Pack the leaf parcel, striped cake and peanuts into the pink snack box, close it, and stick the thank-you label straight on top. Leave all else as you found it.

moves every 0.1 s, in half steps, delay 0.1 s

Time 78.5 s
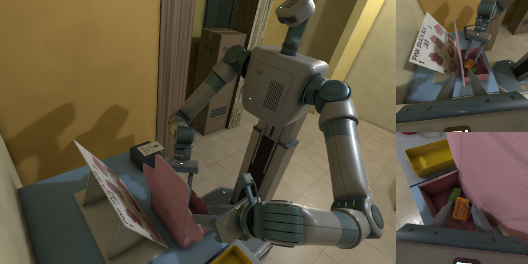C533 R506672393502581441400500497056e497652510 L523633353455571554577500564040e626615349

R502376502498490500494
R502372502498484498500
R504372502498480498494
R504372502498478498500
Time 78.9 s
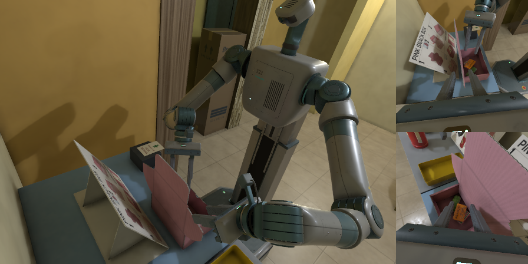C533 R507650393507580441401500489044e489643503 L523633353455571554577500564040e626615349

R504372502496478500495e463434455
R504372502496478500500
R506372503496478498493
R504372500496478498500
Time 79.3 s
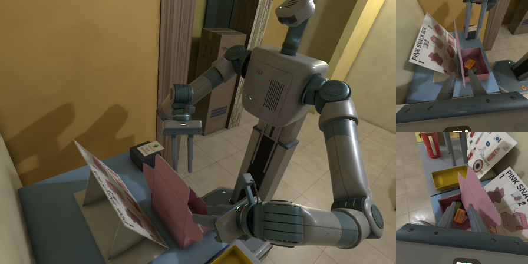C533 R507628393515579440403500476032e482630496 L523633353455571554577500564040e626615349

R498374496496476498492
R486382482496474500500e464406461
R468396466496472498493e471404460
R448426447496474498500e482420462
